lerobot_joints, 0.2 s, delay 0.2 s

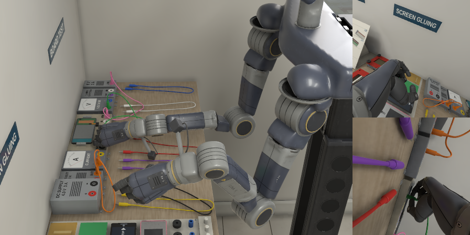R joints -27 21 12 74 -53 -40 -21, 640 -172 37, 51 -74 -43, 82 57 -1, 0, tips 16 38 105, 18 57 108, 6 45 63, -10 43 56, -22 42 51. L joints 26 26 8 116 34 -90 40, 514 296 242, 50 -63 -59, -78 -62 0, 14, tips 17 -27 106, 17 -68 108, 6 -44 74, -10 -40 66, -21 -39 60. Torso joints 614. Base. Camera 430 1170 999, -3 -83 -55, -100 3 1
{"right_j1.pos": -26.7, "right_j2.pos": 20.7, "right_j3.pos": 11.7, "right_j4.pos": 74.5, "right_j5.pos": -53.1, "right_j6.pos": -39.5, "right_j7.pos": -21.0, "right_grip.pos": 0, "right_thumb_x.pos": 15.6, "right_thumb_y.pos": 37.7, "right_thumb_z.pos": 104.9, "right_index_x.pos": 18.5, "right_index_y.pos": 57.4, "right_index_z.pos": 108.1, "right_middle_x.pos": 6.5, "right_middle_y.pos": 45.3, "right_middle_z.pos": 62.6, "right_ring_x.pos": -10.2, "right_ring_y.pos": 43.1, "right_ring_z.pos": 55.6, "right_little_x.pos": -21.9, "right_little_y.pos": 41.8, "right_little_z.pos": 51.0, "left_j1.pos": 26.3, "left_j2.pos": 25.8, "left_j3.pos": 7.9, "left_j4.pos": 116.4, "left_j5.pos": 34.1, "left_j6.pos": -89.8, "left_j7.pos": 39.7, "left_grip.pos": 15, "left_thumb_x.pos": 17.1, "left_thumb_y.pos": -26.5, "left_thumb_z.pos": 106.4, "left_index_x.pos": 17.3, "left_index_y.pos": -67.8, "left_index_z.pos": 107.8, "left_middle_x.pos": 6.4, "left_middle_y.pos": -43.7, "left_middle_z.pos": 74.3, "left_ring_x.pos": -9.9, "left_ring_y.pos": -39.9, "left_ring_z.pos": 66.1, "left_little_x.pos": -21.4, "left_little_y.pos": -38.8, "left_little_z.pos": 59.7, "t1.pos": 614.2, "forward.pos": 0.0, "left.pos": 0.0, "turn_left.pos": 0.0}

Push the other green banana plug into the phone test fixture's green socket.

{"right_j1.pos": -27.0, "right_j2.pos": 20.4, "right_j3.pos": 11.4, "right_j4.pos": 75.0, "right_j5.pos": -53.0, "right_j6.pos": -40.1, "right_j7.pos": -21.4, "right_grip.pos": 1, "right_thumb_x.pos": 17.0, "right_thumb_y.pos": 43.7, "right_thumb_z.pos": 102.0, "right_index_x.pos": 19.6, "right_index_y.pos": 50.4, "right_index_z.pos": 105.1, "right_middle_x.pos": 6.5, "right_middle_y.pos": 44.9, "right_middle_z.pos": 63.0, "right_ring_x.pos": -10.3, "right_ring_y.pos": 43.4, "right_ring_z.pos": 55.4, "right_little_x.pos": -21.5, "right_little_y.pos": 41.7, "right_little_z.pos": 51.0, "left_j1.pos": 26.4, "left_j2.pos": 25.7, "left_j3.pos": 7.9, "left_j4.pos": 116.7, "left_j5.pos": 34.2, "left_j6.pos": -90.0, "left_j7.pos": 39.7, "left_grip.pos": 15, "left_thumb_x.pos": 16.4, "left_thumb_y.pos": -26.8, "left_thumb_z.pos": 106.6, "left_index_x.pos": 17.6, "left_index_y.pos": -67.6, "left_index_z.pos": 107.5, "left_middle_x.pos": 6.4, "left_middle_y.pos": -43.8, "left_middle_z.pos": 74.5, "left_ring_x.pos": -9.9, "left_ring_y.pos": -40.0, "left_ring_z.pos": 66.2, "left_little_x.pos": -21.2, "left_little_y.pos": -38.8, "left_little_z.pos": 59.7, "t1.pos": 614.3, "forward.pos": 0.1, "left.pos": -0.1, "turn_left.pos": 0.0}
